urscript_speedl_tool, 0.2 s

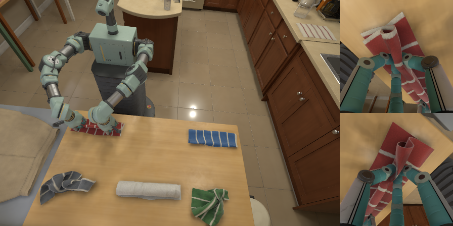R -458 958 567, 3 96 27, 7 -28 96, 0, tips 0 -10 148, 5 4 148, -5 5 148. L -279 957 552, 2 96 27, -7 27 -96, 0, tips 0 10 145, 4 -4 143, -6 -4 144. Base. Camera 1848, 6 82 58, 100 -7 0

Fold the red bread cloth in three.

speedl(in_tool([0.001, 0.003, 0.002, 0.00, 0.00, 0.00]), a=5) # right
rq_move(184) # right
set_thumb([0.000, 0.000, 0.000]) # right
set_index([0.000, 0.000, 0.000]) # right
set_middle([0.000, 0.000, 0.000]) # right
speedl(in_tool([0.000, -0.003, 0.003, 0.00, 0.00, 0.00]), a=5) # left
rq_move(221) # left
set_thumb([0.000, 0.000, 0.000]) # left
set_index([0.000, 0.000, 0.000]) # left
set_middle([0.000, 0.000, 0.000]) # left
set_base([0.000, 0.000, 0.00])
